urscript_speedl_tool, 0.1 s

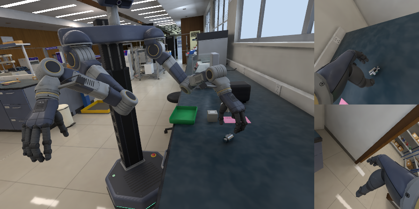R -333 246 390, 0 100 0, 9 0 -100, 96, tips 15 -12 123, 21 106 124, 4 106 125, -13 107 122, -28 104 102. L 273 344 569, -7 100 0, -47 -3 88, 62, tips 15 -8 124, 23 -85 126, 6 -85 125, -10 -40 67, -22 -39 59. Camera 417, -4 36 93, 100 10 0

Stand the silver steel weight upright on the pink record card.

speedl(in_tool([0.000, 0.000, 0.000, 0.00, 0.00, 0.00]), a=5) # right
rq_move(0) # right
set_thumb([0.000, 0.000, 0.000]) # right
set_index([0.000, 0.000, 0.000]) # right
set_middle([0.000, 0.000, 0.000]) # right
set_ring([0.000, 0.000, 0.000]) # right
set_little([0.000, 0.000, 0.000]) # right
speedl(in_tool([-0.006, 0.003, 0.000, 0.03, 0.75, 0.05]), a=5) # left
rq_move(92) # left
set_thumb([0.000, 0.000, 0.000]) # left
set_index([0.000, 0.000, 0.000]) # left
set_middle([0.000, 0.000, 0.000]) # left
set_ring([0.000, 0.000, 0.000]) # left
set_little([0.000, 0.000, 0.000]) # left
